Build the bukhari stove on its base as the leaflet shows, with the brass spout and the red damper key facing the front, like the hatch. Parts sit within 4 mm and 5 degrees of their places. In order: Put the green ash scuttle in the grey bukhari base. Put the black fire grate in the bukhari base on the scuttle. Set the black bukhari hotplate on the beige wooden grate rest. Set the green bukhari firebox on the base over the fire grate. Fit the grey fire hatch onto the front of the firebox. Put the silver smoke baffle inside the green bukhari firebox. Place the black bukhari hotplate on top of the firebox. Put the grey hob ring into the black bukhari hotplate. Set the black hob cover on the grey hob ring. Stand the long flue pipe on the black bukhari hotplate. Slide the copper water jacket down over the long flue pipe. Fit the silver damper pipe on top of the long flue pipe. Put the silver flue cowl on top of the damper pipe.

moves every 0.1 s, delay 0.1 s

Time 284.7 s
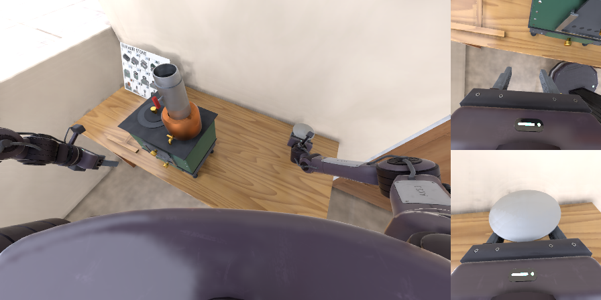C559 R609672374543541580588501453077e607581276 L384635317514594532592500460060e372554223

R501499499
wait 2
R497487498500498500500
R493473497500496500500
R490461497501494500500
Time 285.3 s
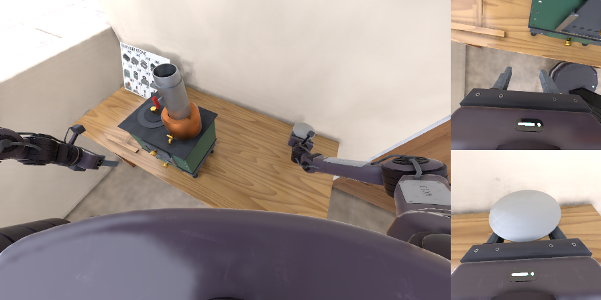C559 R608668373541541581589500454077e608579275 L384635317514594531592500460060e372554222

R488454497501492500500e522470491
R487450497500492500500e522468488
R486449497500492500500
R485449497501492500500
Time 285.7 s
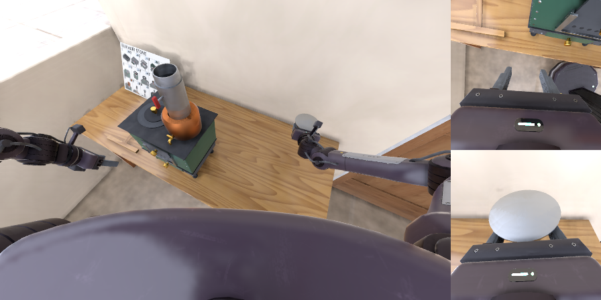C559 R603648372532541585594500465077e618566270 L384635317514594532592500461060e372554223

R486448497501491500500
R486448497500491500500
R486448497500492500500
R486449497500492500500
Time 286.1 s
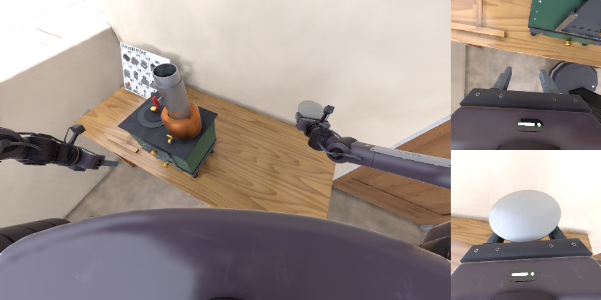C559 R596625371521541589597500477077e626556260 L384635317514594532592500460060e372554223

R486449497500491501500
R486449497501491501500
R486448497501492500500
R486449496500492500500
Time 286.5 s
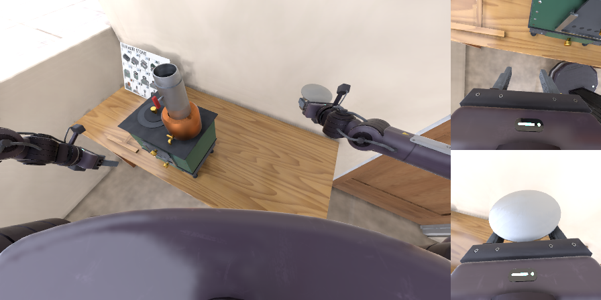C559 R590603370509540591600501490077e630549249 L384635317514594532592500461060e372554223

R486449496500492500500
R486448496500492500500
R486448497500491500500
R486449497500491500500
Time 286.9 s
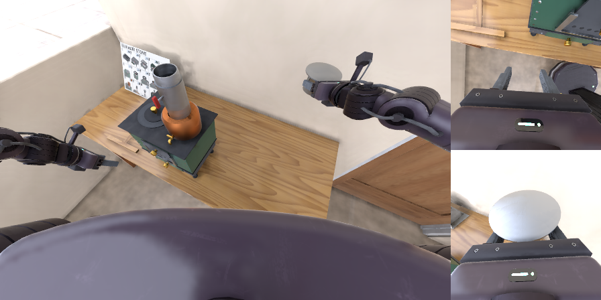C559 R583580369497540591600501503077e631545243 L384635317514594532592500461060e372554223

R485449496500492500500e498490504
R484449495500492500500e498487507
R482450495500492500500
R476454494501491501500
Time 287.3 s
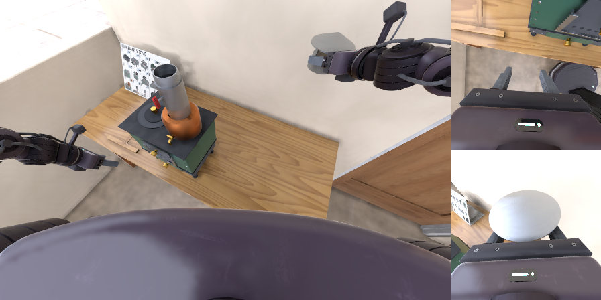C559 R576558368485541590599500516077e631541244 L384635317514594532592500460060e372554223

R468458493501490501500
R461468491500490500500
R454478489500490500500
R450488488500491500500
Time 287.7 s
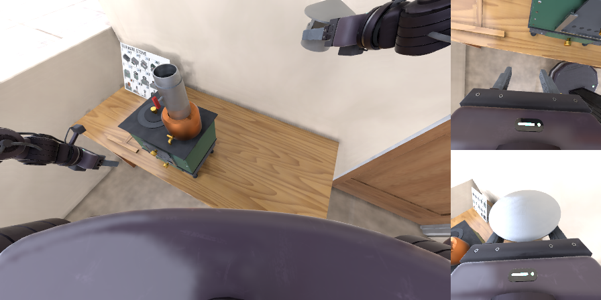C559 R561542365472541587595501531077e629536251 L384635317514594532592500461060e372554223

R448495488501491500500e490487522
R448498488501491500500
R448499487500492500500
R448500487500492500500
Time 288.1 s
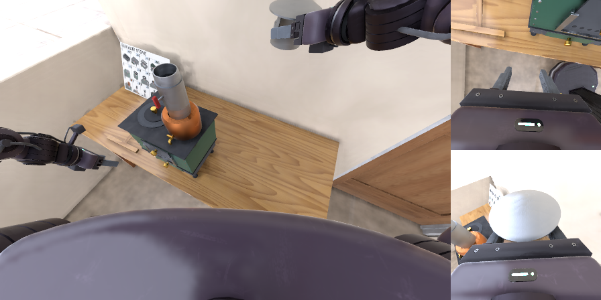C559 R537540360460540582590500543077e625531260 L384635317514594531592500461060e372554223

R449499488501491500500
R449498487501491501500e480489527
R449498487500491501500e478486526
R449499487500491500500
